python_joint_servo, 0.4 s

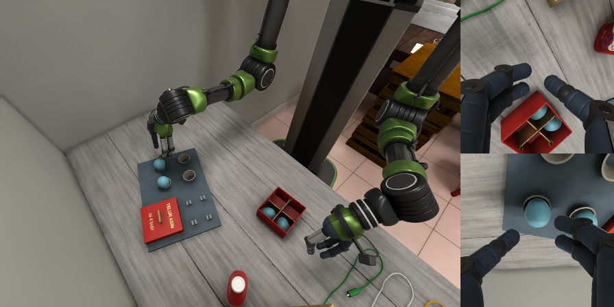R joints 11 9 96 -42 -89 -85, 557 -398 108, 30 -10 -95, 26 97 -2, 37, tips 0 -28 145, 12 26 147, -12 27 147. L joints 5 -1 108 42 -66 118, 570 180 134, 34 -9 -94, 59 -75 29, 14, tips 0 16 145, 12 -15 146, -12 -15 147. Torso joints 576. Base. Camera 795 69 702, -49 -34 -80, -57 82 0
right.servo_j([0.199, 0.151, 1.678, -0.738, -1.554, -1.488])
right.gripper.move(0.037)
right.move_thumb(0.000, -0.028, 0.145)
right.move_index(0.012, 0.026, 0.147)
right.move_middle(-0.012, 0.027, 0.147)
left.servo_j([0.089, -0.010, 1.884, 0.729, -1.156, 2.051])
left.gripper.move(0.014)
left.move_thumb(0.000, 0.016, 0.145)
left.move_index(0.012, -0.015, 0.146)
left.move_middle(-0.012, -0.015, 0.147)
torso.move(0.576)
base.move(0.000, 0.000, 0.000)

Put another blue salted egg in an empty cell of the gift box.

right.servo_j([0.199, 0.184, 1.519, -0.749, -1.466, -1.407])
right.gripper.move(0.040)
right.move_thumb(0.000, -0.029, 0.145)
right.move_index(0.012, 0.028, 0.147)
right.move_middle(-0.012, 0.028, 0.147)
left.gripper.move(0.015)
left.move_index(0.012, -0.016, 0.147)
left.move_middle(-0.012, -0.016, 0.146)
